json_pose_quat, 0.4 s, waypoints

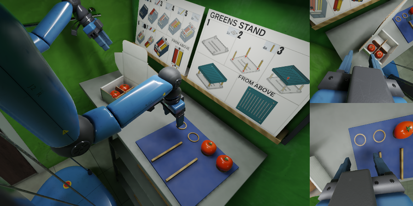R 511 -262 99, 25 -6 -97, -21 -98 0, 70. L 546 211 236, 38 -46 -80, -77 -63 0, 50. Base. Camera 75 -508 631, 57 46 -68, 68 -73 7
{"right": {"position": [0.511, -0.262, 0.099], "rotation": [0.015, 0.986, -0.107, 0.126], "gripper": 0.070}, "left": {"position": [0.546, 0.211, 0.236], "rotation": [0.134, 0.857, -0.406, 0.286], "gripper": 0.050}, "base": [0.000, 0.000, 0.000]}

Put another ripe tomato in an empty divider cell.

{"right": {"position": [0.530, -0.425, 0.097], "rotation": [0.029, 0.973, -0.175, 0.144]}, "left": {"position": [0.546, 0.211, 0.235], "rotation": [0.134, 0.858, -0.405, 0.285]}}
